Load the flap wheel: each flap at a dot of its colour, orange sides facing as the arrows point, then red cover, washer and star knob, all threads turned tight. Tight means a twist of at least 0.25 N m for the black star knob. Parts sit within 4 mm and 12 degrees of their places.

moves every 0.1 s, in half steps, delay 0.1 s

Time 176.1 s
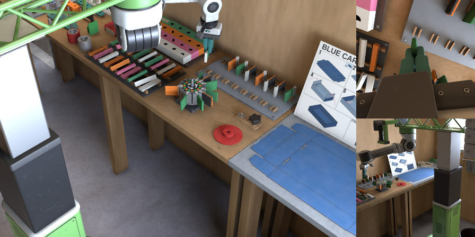C539 R527751662500599513598503480007e450678639

R412502409502434504500e431510473
R424502420500444503500e441514473
R438502435500454503500e453512477
R456506455500468503500
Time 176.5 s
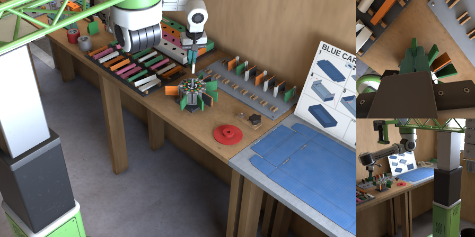C539 R510751645492599513597505523007e435680633

R473512472500480503500
R488516486499490502500
R496516495
R501512498
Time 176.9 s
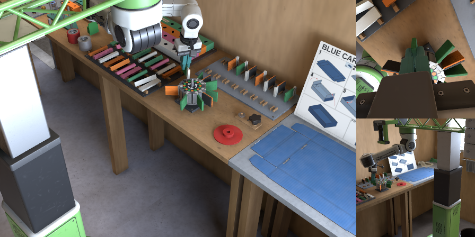C539 R505754640489599512593506535007e430683631

R505506496
R508504496
R511504495
R503506500500500497500
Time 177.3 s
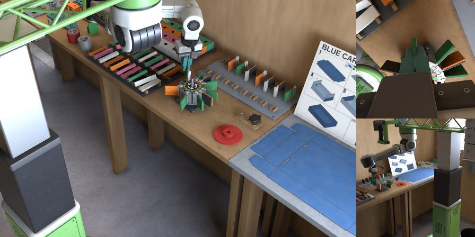C539 R506755639489599512593507535007e431684631

R497512500497500493500
hold
hold
hold
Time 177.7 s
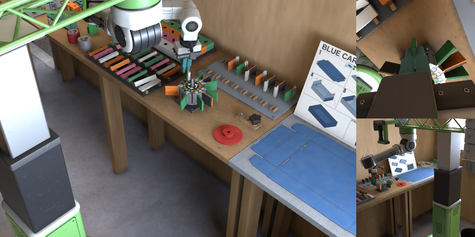C539 R506757639491599511593505535007e429685629

R500512500497500493500
R497528500495500489500
R497538500497500490500
R499538502499500494500
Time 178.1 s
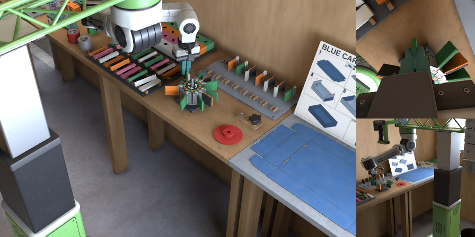C539 R505761639496600509594501535007e427687627

R500532500
R500522500500500500511e503506500
R500510500
hold
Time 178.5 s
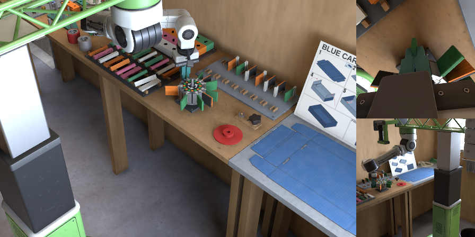C539 R505767639497600509594500535007e426691625

hold
hold
hold
R500498500
